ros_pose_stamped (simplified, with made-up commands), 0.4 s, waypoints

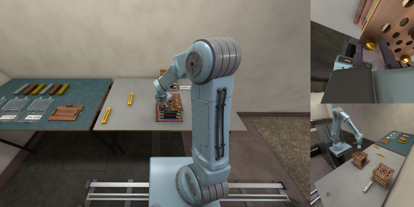R 467 146 161, 0 0 -100, 62 -78 0, 37. Base. Camera 18 185 713, 66 0 -75, 0 -100 0
pose: {position: {x: 0.4671, y: 0.1461, z: 0.1609}, orientation: {x: 0.944, y: 0.329, z: -0.002, w: 0.001}}
gripper: {position: 0.0370}
base: {forward: 0.0000, left: 0.0000, turn_left: 0.000}

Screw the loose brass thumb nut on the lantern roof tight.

pose: {position: {x: 0.4617, y: 0.1316, z: 0.1610}, orientation: {x: 0.702, y: 0.712, z: -0.002, w: -0.002}}
base: {forward: 0.0000, left: 0.0001, turn_left: 0.000}
